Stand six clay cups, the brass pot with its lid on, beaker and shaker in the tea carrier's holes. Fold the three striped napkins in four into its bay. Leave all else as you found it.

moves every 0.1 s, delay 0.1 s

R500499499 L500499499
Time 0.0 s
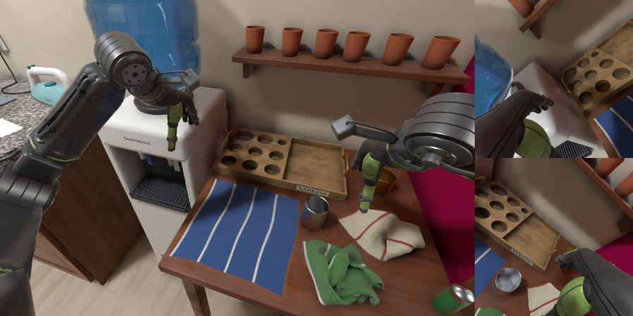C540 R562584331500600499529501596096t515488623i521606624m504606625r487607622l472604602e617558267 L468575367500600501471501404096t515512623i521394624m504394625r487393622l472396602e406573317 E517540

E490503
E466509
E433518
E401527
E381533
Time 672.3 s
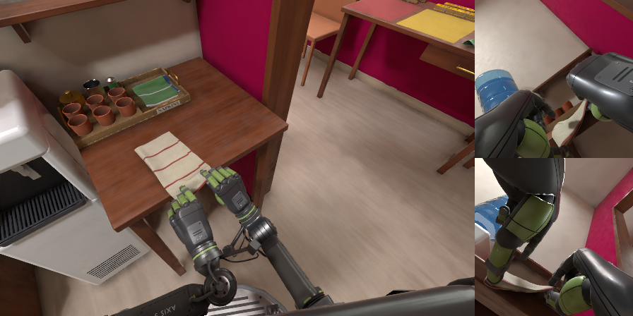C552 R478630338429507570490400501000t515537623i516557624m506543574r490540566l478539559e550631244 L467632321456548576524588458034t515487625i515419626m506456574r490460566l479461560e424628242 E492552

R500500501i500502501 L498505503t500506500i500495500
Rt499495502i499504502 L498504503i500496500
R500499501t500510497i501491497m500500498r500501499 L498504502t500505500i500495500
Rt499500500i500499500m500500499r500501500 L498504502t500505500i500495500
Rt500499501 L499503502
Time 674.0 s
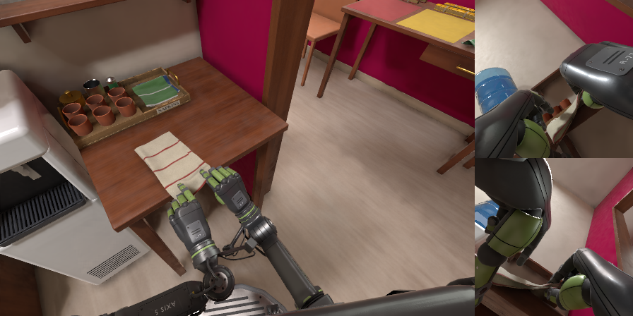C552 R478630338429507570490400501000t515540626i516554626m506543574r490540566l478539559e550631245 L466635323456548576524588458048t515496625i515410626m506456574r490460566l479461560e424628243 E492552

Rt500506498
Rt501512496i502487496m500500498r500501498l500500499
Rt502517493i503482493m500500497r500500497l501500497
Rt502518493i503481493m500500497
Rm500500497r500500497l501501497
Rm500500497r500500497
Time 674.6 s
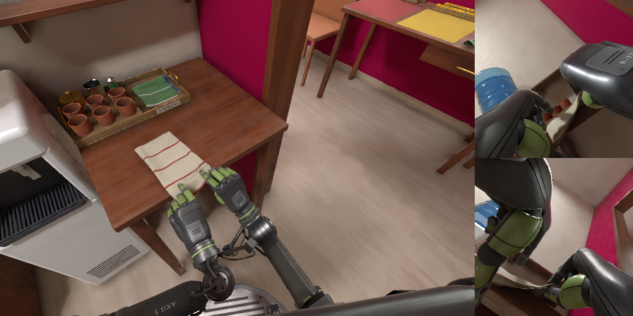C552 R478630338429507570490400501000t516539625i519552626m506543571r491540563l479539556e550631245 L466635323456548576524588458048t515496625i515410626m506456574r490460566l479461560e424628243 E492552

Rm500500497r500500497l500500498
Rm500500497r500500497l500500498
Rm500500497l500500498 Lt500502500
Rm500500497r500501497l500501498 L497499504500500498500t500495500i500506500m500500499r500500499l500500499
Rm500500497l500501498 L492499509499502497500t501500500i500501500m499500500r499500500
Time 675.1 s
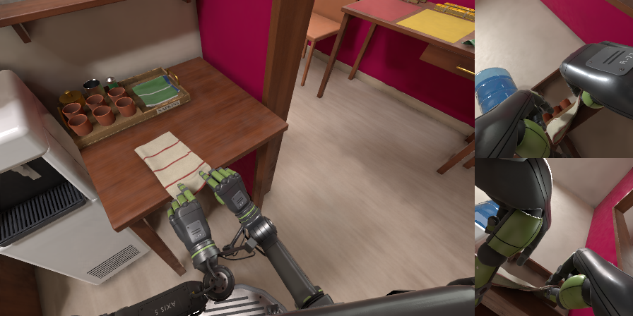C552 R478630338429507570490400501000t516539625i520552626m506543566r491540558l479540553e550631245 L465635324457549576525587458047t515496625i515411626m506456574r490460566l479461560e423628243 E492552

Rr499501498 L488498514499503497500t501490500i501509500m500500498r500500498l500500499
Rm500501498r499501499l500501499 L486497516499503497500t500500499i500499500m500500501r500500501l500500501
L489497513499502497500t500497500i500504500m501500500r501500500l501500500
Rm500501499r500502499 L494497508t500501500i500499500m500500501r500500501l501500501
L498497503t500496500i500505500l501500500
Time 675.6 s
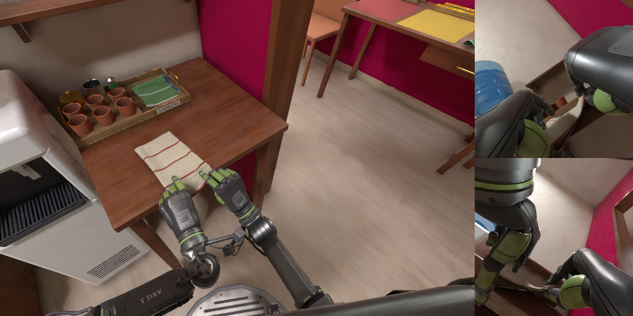C552 R478630338429507570490400501000t516539625i520552626m506545563r490542556l478541551e551631245 L460635330462552576527585455040t515491625i515416626m506456574r490460566l479461559e418625245 E492552

L500496500t500500499i500501500
L502496498t500495500i500505500
L502496497500499501500t501481498i502519497m500500497r500500497l500500498
L503497496t500497500i500503499m500500501r499500500l499500500
L503497497501499501500t500488498i500511498m500500498r500500498l500500498
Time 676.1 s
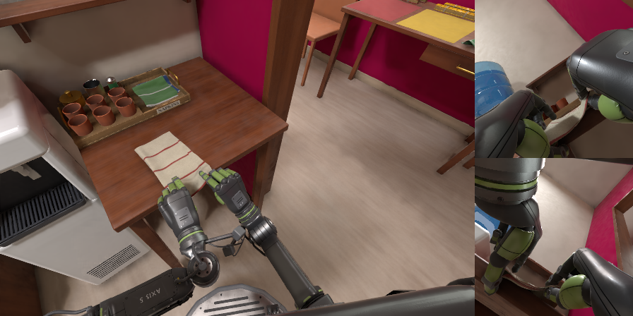C552 R478630338429507570490400501000t516539625i520552626m506545563r490543556l478541551e550631245 L461633329461552576527585455021t516479624i516430624m506456573r490460565l479461558e418626244 E492552

L503496497501499502500t499505501i498493501m500500502r500500501l500500501
L503496497t499501501i499498501m500500501
L503496497501499501500t500503501
L503495497501499501500t500497500i500502500r500500501
L502495497500499501500t501492499i501507499
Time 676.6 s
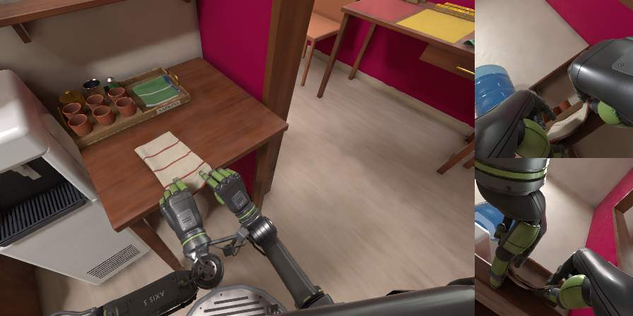C552 R478630338429507570490400501000t516539625i520552626m506545563r490543556l478541551e550631245 L462631328458550576525587457024t515481625i515426626m506457574r490460566l478461559e420626244 E492552

L502495497500499501500t500496500i500503500
L502495498500499501500t501490498i501509498m500500499r500500499
L502495499500499501500t500499500i500501500m500500501r500499500
L501496499t500493499i500507499m500500499r500500499
L501497499t499502501i499498501m500500501r500500501
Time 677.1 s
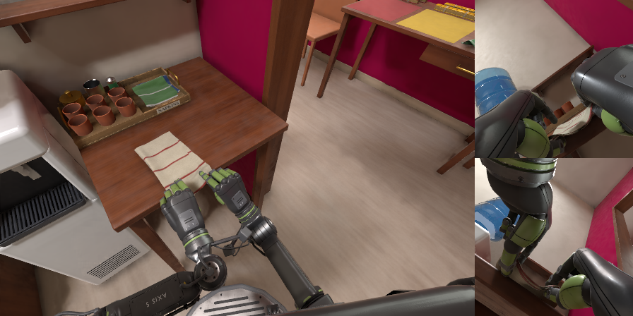C552 R478630338429507570490400501000t516539625i520552626m506545563r490543556l478541551e550631245 L463629327456549575525587458012t516472624i516433625m506457574r490460566l478461559e421627244 E492552

Lt500493499i500507499m500500499r500500499l500500499
L500499500t500504501i500498501m500500501r500500501l501500500
hold
Ll500500501
Li499498500
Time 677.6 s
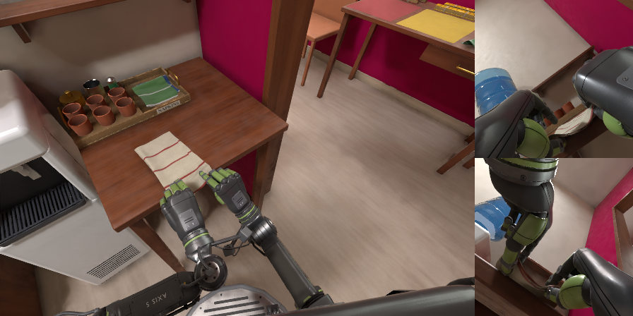C552 R478630338429507570490400501000t516539625i520552626m506545563r490543556l478541551e550631245 L463628327456549575525587458015t515474625i515433626m506457575r490460566l478461560e421627244 E492552

hold
Lt500499500i500501500
Li500501500
L501500499t500496499i500502499r500500499
L502500498t501486497i502512497m500500498r500500498l501500498
L502500498t500495500i500504500m500499500r500500499l501500500
L501500499
L501501499t499501501i499499501m500500501r500500501l500500501
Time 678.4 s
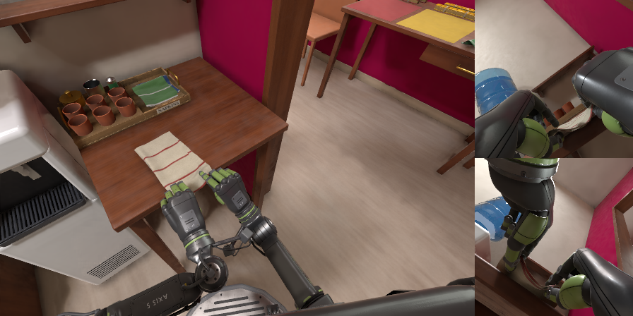C552 R478630338429507570490400501000t516539625i520552626m506545563r490543556l478541551e550631245 L463629326456549575525587458005t516467624i516439625m506456574r490460565l479461559e421627244 E492552

L501501498t500498500i500502500
Lt501485495i502515495m500500498r500500499l500500498
Lt500498500i500501500m500500499r499500500l500500499
Lt501488496i502510496m500500498r500500498l500500498
Lt500496499i500502499m500500501r500499500l500500501
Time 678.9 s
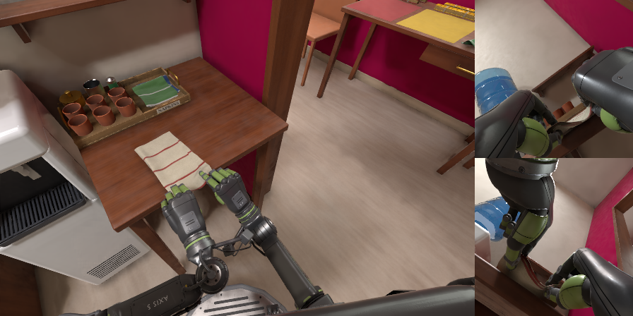C552 R478630338429507570490400501000t516539625i520552626m506545563r490543556l478541551e550631245 L463629326456549575525587458000t516460623i517445623m506456573r490460565l479461558e422627244 E492552

L501500500t502482492i503517492m500500498r500499498l500499499
Lt504470484i506529484m500500497r500500497l501499497
Lt504472485i506528485r500500497l501499497
Lt503473486i505526486m500500497r500500497l501499498
Lt503475488i505524488m500500497r500500497l500500498
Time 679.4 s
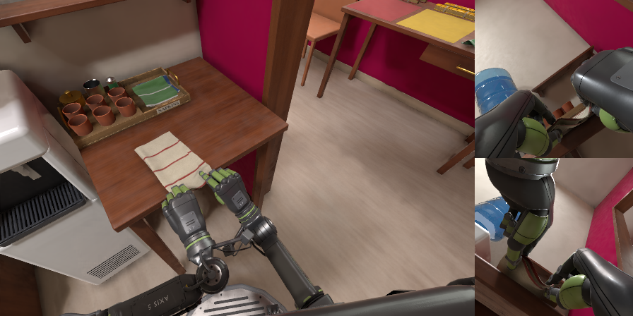C552 R478630338429507570490400501000t516539625i520552626m506545563r490543556l478541551e550631245 L463629326456549575525587458000t516459623i517445624m506456570r490459561l479460556e422627244 E492552

L500499500t502480491i504520491m500500497l500500498
Lt501484494i502515494m500500497r500499497l500500498
Lt501489496i502510496m500500497r500499497l500499498
Lm500500497l500499498
Lt501489496m500500497r500499498l500499498
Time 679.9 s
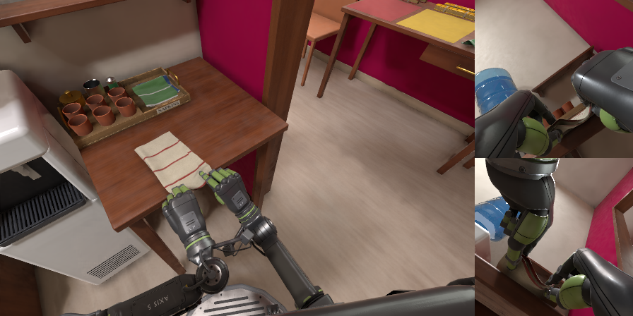C552 R478630338429507570490400501000t516539625i520552626m506545563r490543556l478541551e550631245 L463629326456549575525587458000t516460623i517446624m507456565r490459557l478459552e422627244 E492552

Lm500499498
Lr500499499
Lr499499499
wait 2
R500498501499499500500 L500497500
R500495501499498500500e500500500 L500495500500500501500e498499504
R500491502498496499500e503500501 L499491501
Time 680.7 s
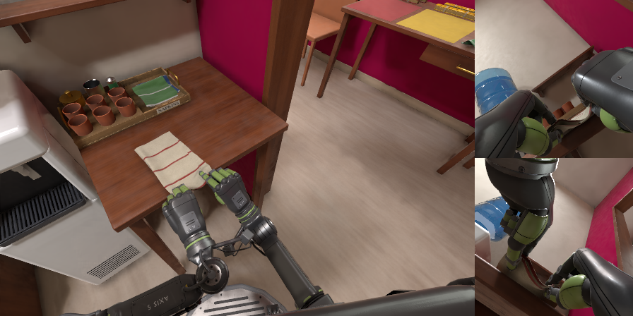C552 R478630338429508570490400501000t516539625i520552626m506545563r490543556l478541551e551631245 L463629326456549575525587458000t516460623i517446624m507455563r489457556l478458551e421627244 E492552

R500487502496495498500e508500503 L498487502
R499482503495494498500e512500505 L497482503499500499500
R498480505495493497500e512500509 L496479504498500498500
R497478507494493497500e515500514 L495478506496500497500
R496477508493493497500 L494477508495500497500
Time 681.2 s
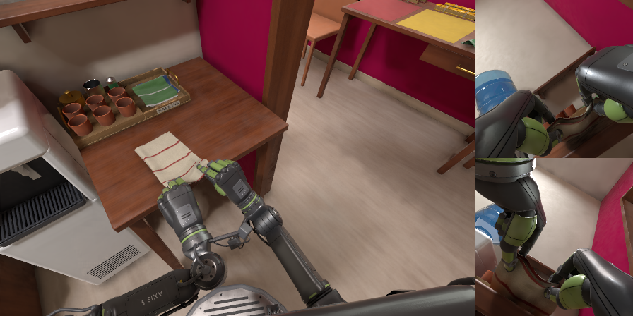C552 R477622340422516561486401508000t516539625i520552626m506545563r490543556l478541551e557631249 L462620327457551574526586456000t516460623i517446624m507455563r489457556l478458551e420626247 E492552

R495476509493494496500 L493476509495500496500
R495476510494494496500 L493476510495500496500
R495479509494495496500 L494479509495500496500
R496482507494495497500e518492527 L495482507496499496500
R497486504496497498500 L495486505497499497500
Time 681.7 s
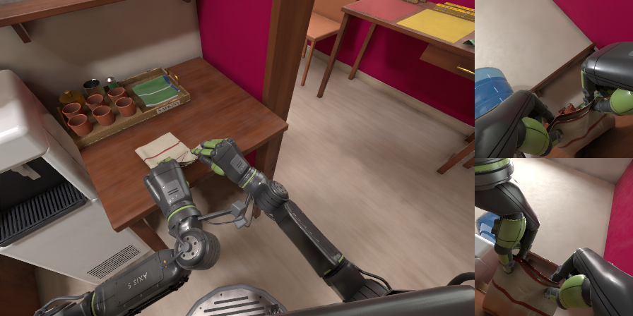C552 R473611344418528549478404518000t516539625i520552626m506545563r490543556l478541551e568628264 L458609331461561569532579447000t516460623i517446624m507455563r489457556l478458551e421625251 E492552

R498490503498498499500 L497490503
R499495501499499499500 L498494501499500499500
hold
R500499499
hold
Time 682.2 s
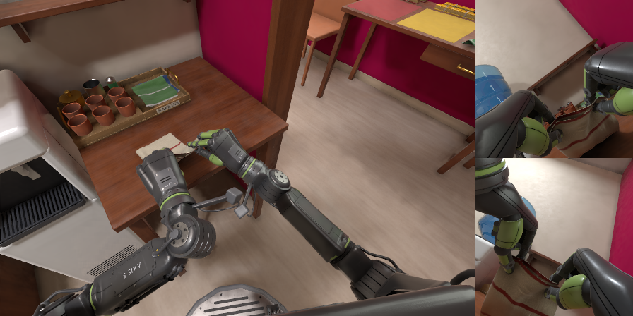C552 R473607345417531546475405520000t516539625i520552626m506545563r490543556l478541551e571627268 L457606333463564567534577445000t516460623i517446624m507455563r489457556l478458551e421625253 E492552

hold
R500499500
hold
R500497500499499500500 L500498500
R499495501 L500496502499500499500
R499492503498498499500 L499493503498500498500e500497508
R499490504497497499500 L498490504497500498500
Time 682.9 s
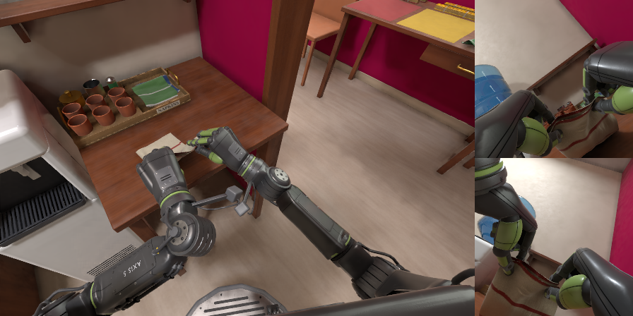C552 R472606346416533544474406521000t516539625i520552626m506545563r490543556l478541551e573625271 L457605334463566566535575444000t516460623i517446624m507455563r489457556l478458551e422624255 E492552

R499488505496497498500 L498489505497500498500
R499487505495496498500 L498488506496501497500
R499486505495497498500 L498487506496500497500
R498486506495498498500 L498487506496500497500
R498485506496500497500 L497485507496501497500e510499510
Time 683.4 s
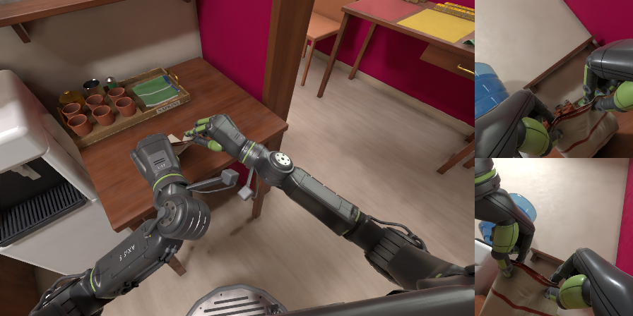C552 R471600349415539536470409528000t516539625i520552626m506545563r490543556l478541551e580616285 L456599337467572561538569439000t516460623i517446624m507455563r489457556l478458551e424623261 E492552

R497482507496502495500 L495483509496501496500
R496480507496505494500 L494481510495501496500
R496480508497507494500 L494481510495502496500
R496482507498507494500e508456534 L495482510495502496500
R496485506498506495500e505458529 L495485508496501497500
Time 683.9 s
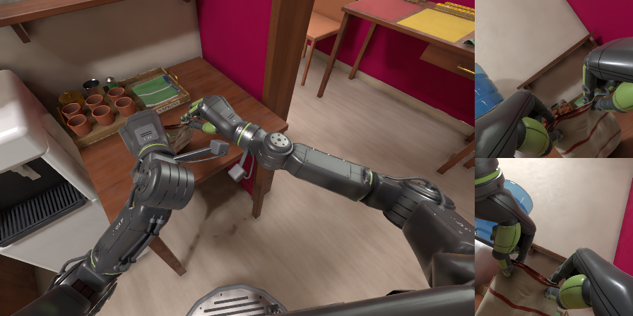C552 R469591353423549540464414537000t515540625i520552626m506545563r490543556l478541551e587596303 L453590342474580555541560432000t516460623i517446624m507455563r489457556l478458551e429620269 E492552

R498489504498504496500e501469520 L496489505497501498500
R499493502499503498500e500482511 L497494502
R499496500500501499500e499492505 L499497500500500499500
hold
hold
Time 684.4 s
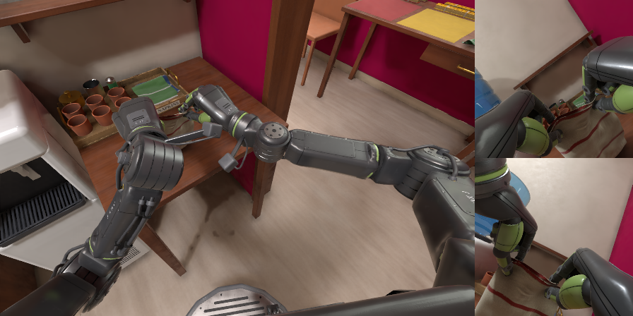C552 R469588355426553542463416540000t515540625i520552626m506545563r490543556l478541551e588587308 L452587344477582553542557430000t516460623i517446624m507455563r489457556l478458551e430618272 E492552

hold
hold
hold
R499499498
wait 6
R500499498501501500500
R500499498502501501500
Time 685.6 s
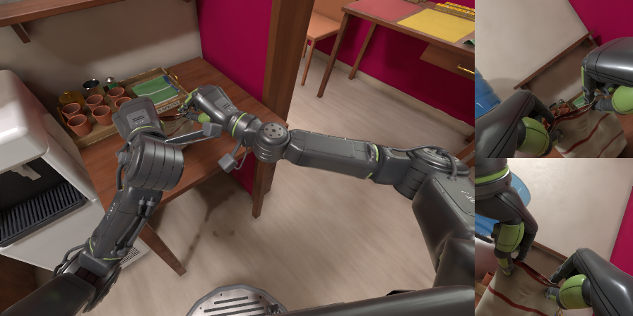C552 R469588355427553543463416540000t515540625i520552626m506545563r490543556l478541551e588587308 L452588344477582553542557430000t516460623i517446624m507455563r489457556l478458551e430618272 E492552

R499499498504502502500
R499500498506503503500
R500501498508503504500
R500500498509504505500
R499500498509504505500
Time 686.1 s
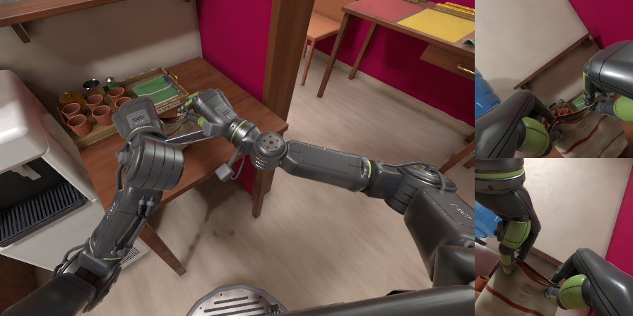C552 R469588354426543552470410531000t515540625i520552626m506545563r490543556l478541551e585598303 L452588344477582553542557430000t516460623i517446624m507455563r489457556l478458551e430618272 E492552

R499500498509504505500
R499501498509504504500
R499501498509504504500
R499500497509504505500
R500501498509504505500
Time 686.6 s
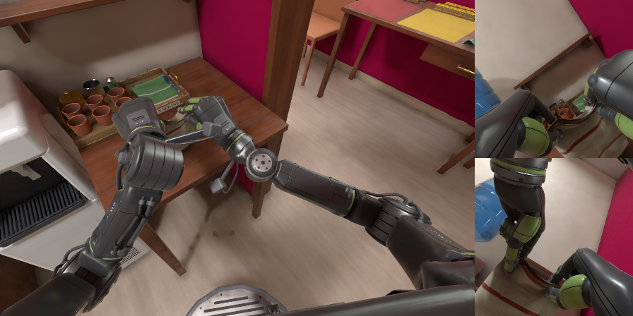C552 R469588354428527564480404518000t515540625i520552626m506545563r490543556l478541551e578612292 L452588344477582553542557430000t516460623i517446624m507455563r489457556l478458551e430618272 E492552

R500501499508504504500
R500500498508503503500e494506496
R499499498506502503500
R499499498504501502500 L500498498
hold
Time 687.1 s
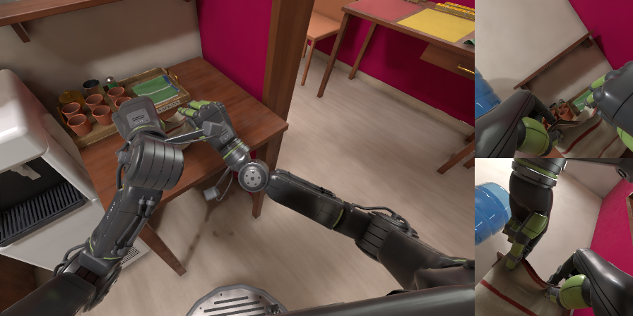C552 R468588354430515569486401507000t515540625i520552626m506545563r490543556l478541551e575615290 L452587344477582553542557430000t516460623i517446624m507455563r489457556l478458551e430618273 E492552

L500499499
hold
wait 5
Re495506493
Re489513484
Re485516479
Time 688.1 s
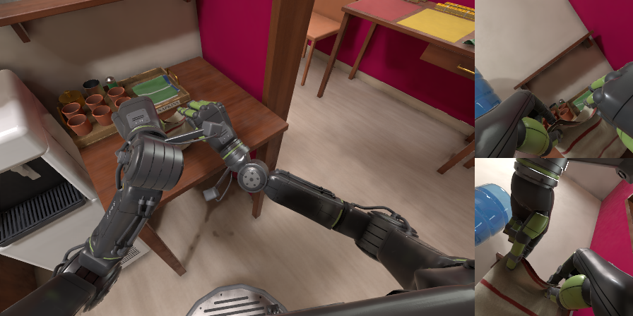C552 R469588354430515570486401507000t515540625i520552626m506545563r490543556l478541551e573618287 L452587344477582553542557430000t516460623i517446624m507455563r489457556l478458551e430618272 E492552

Re484515480
Re485512483
R500499499e487510486
Re489508488
hold
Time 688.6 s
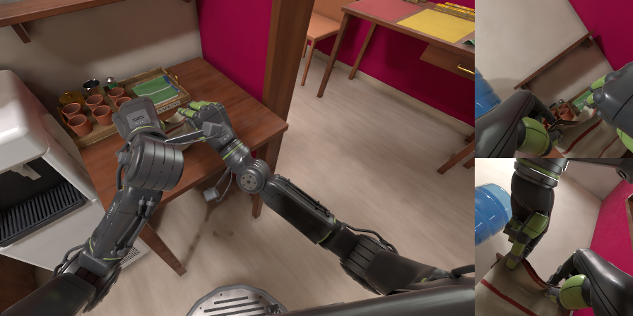C552 R469588354430515570486401507000t515540625i520552626m506545563r490543556l478541551e565624278 L452587344477582553542557430000t516460623i517446624m507455563r489457556l478458551e430618272 E492552

Re492504492
hold
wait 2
L500499499
hold
hold
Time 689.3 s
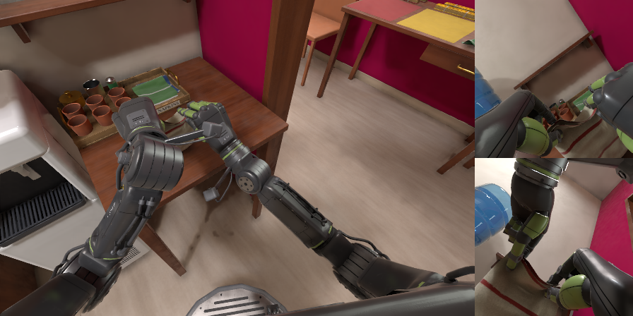C552 R469588354430515570486401507000t515540625i520552626m506545563r490543556l478541551e563625276 L452587344477582553542557430000t516460623i517446624m507455563r489457556l478458551e430618272 E492552

hold
Re493504494
hold
Re492504492
hold
Re493503494
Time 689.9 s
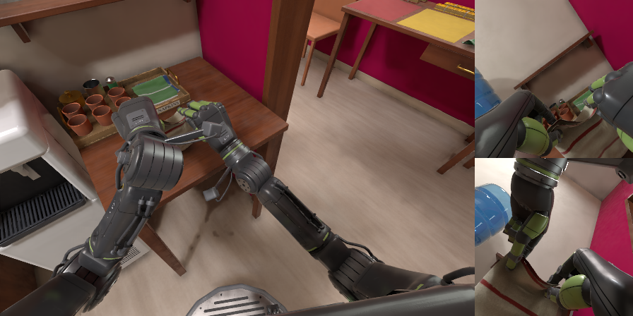C552 R469588354430515570486401507000t515540625i520552626m506545563r490543556l478541551e560627273 L452587344477582553542557430000t516460623i517446624m507455563r489457556l478458551e430618273 E492552

R500499499
Re493502494
hold
Re493502494
hold
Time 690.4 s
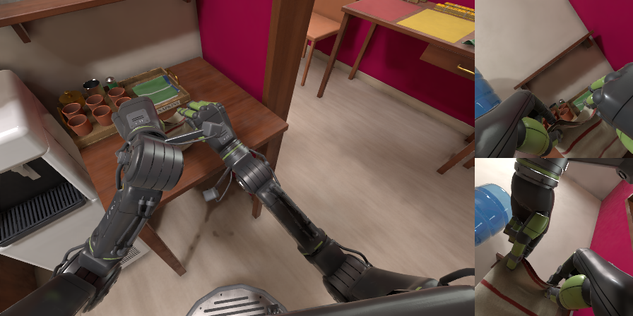C552 R469588355430515570486401507000t515540625i520552626m506545563r490543556l478541551e557628270 L452587344477582553542557430000t516460623i517446624m507455563r489457556l478458551e430618272 E492552

R500498499499501500500 L500498500
R500496501498501499500 L500496501500501500500
R500493503496501497500 L499493503499502500500
R499489504494502496500 L499490505499502499500
R499485506492503495500e506493519 L498487508499502499500
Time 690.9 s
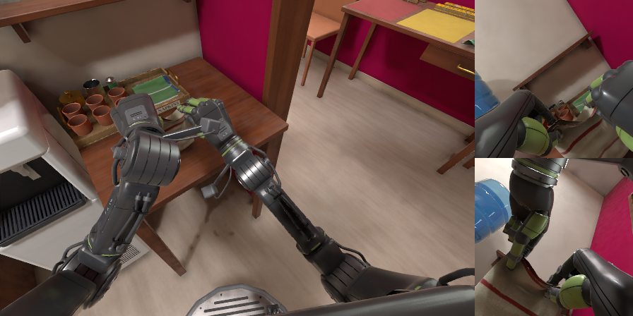C552 R468586356432521570483402513000t515540625i520552626m506545563r490543556l478541551e557627272 L452585345478582552541556428000t516460623i517446624m507455563r489457556l478458551e430617275 E492552

R499482508490504494500e509488527 L497484510499503499500
R500481509489505493500 L497483510499504499500
R499481508489504493500 L498483510499504499500
R499482508489504493500 L498483510499504499500
R499482509489504493500 L497483511498503499500
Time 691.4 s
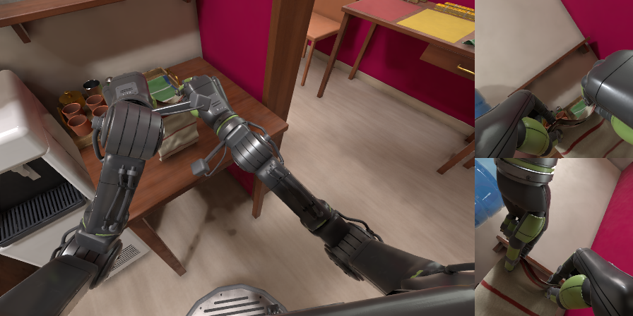C552 R468578361441543568473410533000t515540625i520552626m506545563r490543556l478541551e560619289 L451577351483584551537554424000t516460623i517446624m507455563r489457556l478458551e431611282 E492552

R500481509490504493500 L498483511498503499500
R502482508490505493500e496476530 L501483511498504499500
R508482508490505494500e499476528 L506483510498505498500
R515483508491506495500e502478523 L513484510497505498500
R521485507492506495500 L519485511495505498500
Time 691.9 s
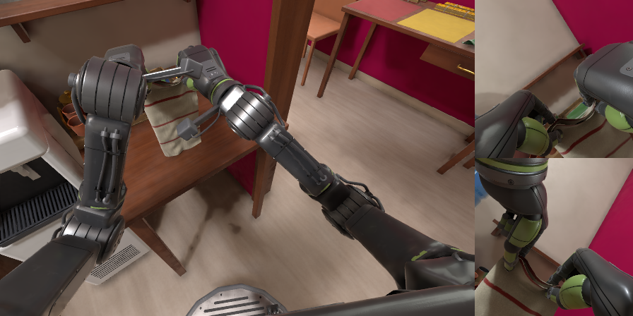C552 R471570366453561563467421552000t515540625i520552626m506545563r490543556l478541551e559607303 L453569357489587548533549419000t516460623i517446624m507455563r489457556l478458551e434603290 E492552

R526485506493507496500 L525486512494506497500
R528486506494507497500 L526487511494506497500e513479517
R525487505495506497500 L524488509495506497500e505478515
R519490504496505497500 L518490506496504498500e500481512
R512493502497503498500 L512494504497503499500e498486508
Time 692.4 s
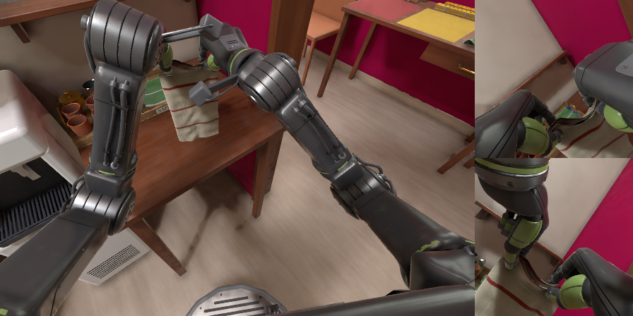C552 R484564369464571561469429564000t515540625i520552626m506545563r490543556l478541551e563600309 L465563363497592539526539412000t516460623i517446624m507455563r489457556l478458551e439592299 E492552

R507496500498502499500 L506496502e498493504
Le499497502
L500499499500500499500
hold
hold
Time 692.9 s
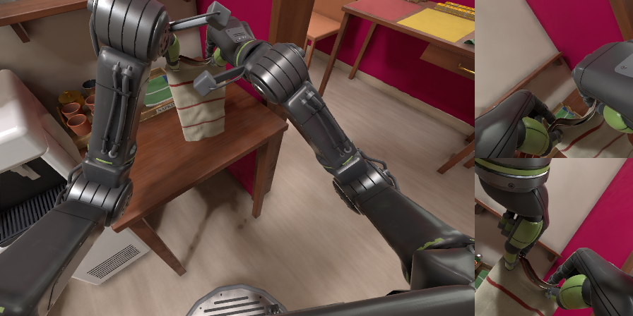C552 R486563369465572560469431565000t515540625i520552626m506545563r490543556l478541551e563598309 L467562364499592538525537411000t516460623i517446624m507455563r489457556l478458551e439590300 E492552

hold
B504498504
R500499499 B514494513
B526490525
B537486535
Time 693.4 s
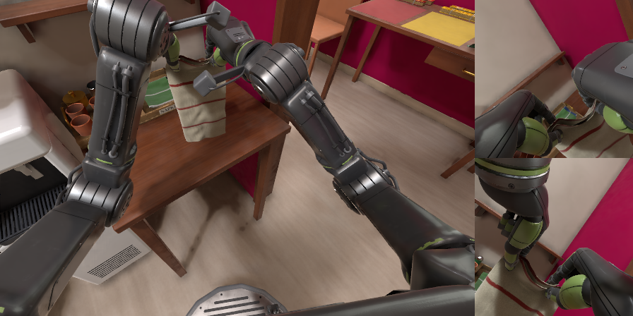C552 R486562370465572560469430565000t515540625i520552626m506545563r490543556l478541551e563599312 L467561364499592539525538411000t516460623i517446624m507455563r489457556l478458551e439590302 E492552

B545482542
B551480547
B553480549
B553481549
B549482546
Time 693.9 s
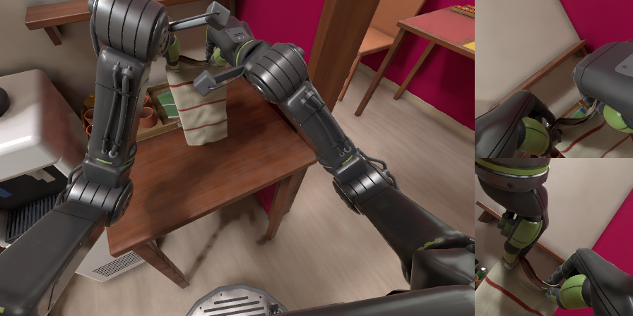C552 R486563370465572560469431566000t514540625i520552626m506545563r490543556l478541551e563598309 L467562364499593538525537411000t516460623i517446624m507455563r489457556l478458551e438590299 E492552

B543484541
B534487533
B524490523
B512495511
hold
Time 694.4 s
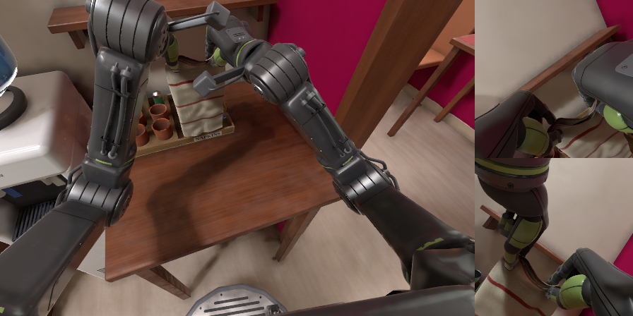C553 R486563368465572560469431565000t514540625i520552626m506545563r490543556l478541551e563598308 L467562363499593538525537411000t516460623i517446624m507455563r489457556l478458551e439590298 E492552

hold
hold
hold
hold
hold
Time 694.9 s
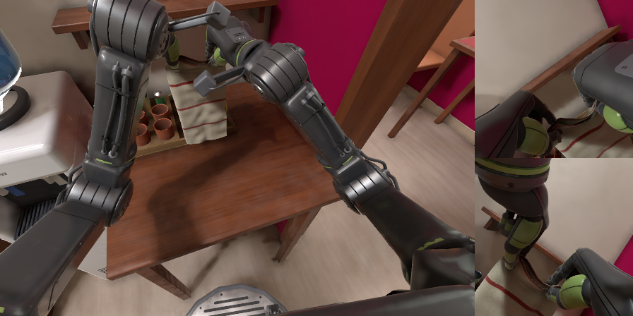C552 R486563370465572560469431565000t514540625i520552626m506545563r490543556l478541551e563598309 L467562364499592538525537411000t516460623i517446624m507455563r489457556l478458551e439590300 E492552

hold
hold
hold
hold
hold
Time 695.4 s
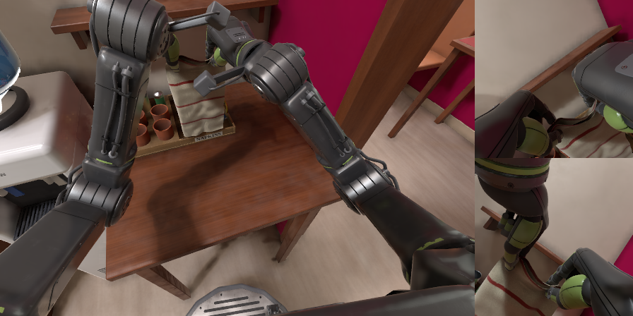C552 R486563369465572560469431565000t514540625i520552626m506545563r490543556l478541551e563598309 L467562364499592538525537411000t516460623i517446624m507455563r489457556l478458551e439590300 E492552

hold
R500499499
hold
hold
hold
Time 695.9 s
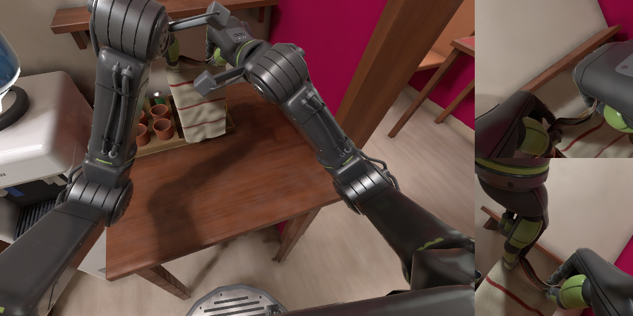C552 R487563369465572560469431565000t514540625i520552626m506545563r490543556l478541551e563598309 L467562364499592538525537411000t516460623i517446624m507455563r489457556l478458551e439590300 E492552

hold
hold
hold
hold
hold
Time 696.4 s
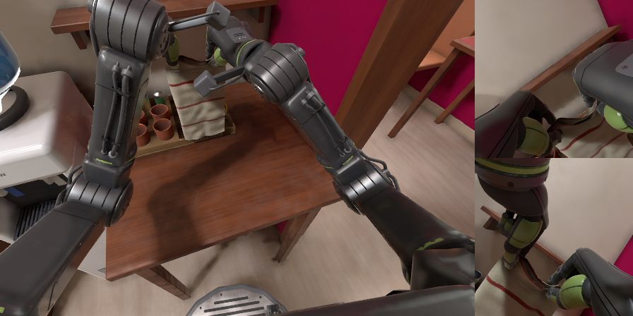C552 R487563369465572560469431565000t514540625i520552626m506545563r490543556l478541551e563599309 L467562364499592538525537411000t516460623i517446624m507455563r489457556l478458551e439590300 E492552

hold
hold
hold
hold
hold
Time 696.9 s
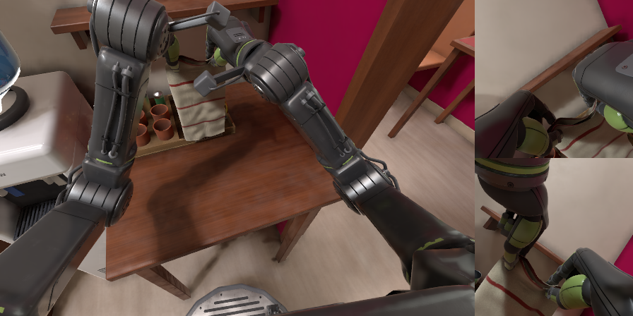C552 R487563369465572560469431565000t514540625i520552626m506545563r490543556l478541551e563598309 L467562364499592538525537411000t516460623i517446624m507455563r489457556l478458551e439590300 E492552

hold
R500501499 L500501500
R501504500 L501504500e493500499
R502508502 L502508501e487499499
R502511503 L502511502e484500498
